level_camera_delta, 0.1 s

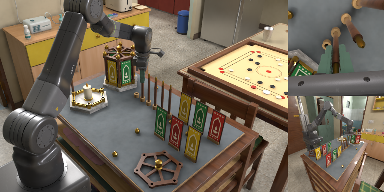R -4 693 1194, 0 100 0, -13 0 -99, 11. Base. Camera 830, 0 55 83, 100 0 0

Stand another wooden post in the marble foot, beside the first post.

R492476499500500500489 B500500500
